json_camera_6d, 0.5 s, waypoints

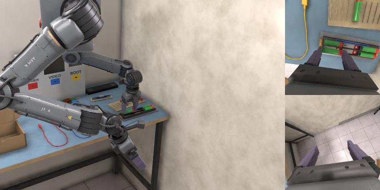R -23 230 1233, 44 67 60, 39 47 -79, 94. L -74 78 1851, -15 80 58, 83 -22 52, 64. Base. Camera 969, 6 -89 -45
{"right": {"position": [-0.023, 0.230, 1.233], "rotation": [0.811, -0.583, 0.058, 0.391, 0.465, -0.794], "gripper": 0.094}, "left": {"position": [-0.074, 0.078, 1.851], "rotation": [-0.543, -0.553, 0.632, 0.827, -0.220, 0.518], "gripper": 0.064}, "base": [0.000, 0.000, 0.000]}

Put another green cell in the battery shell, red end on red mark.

{"right": {"position": [-0.023, 0.230, 1.233], "rotation": [0.811, -0.583, 0.058, 0.391, 0.465, -0.794], "gripper": 0.094}, "left": {"position": [-0.074, 0.085, 1.854], "rotation": [-0.542, -0.555, 0.631, 0.826, -0.213, 0.522], "gripper": 0.054}, "base": [0.000, 0.000, 0.000]}
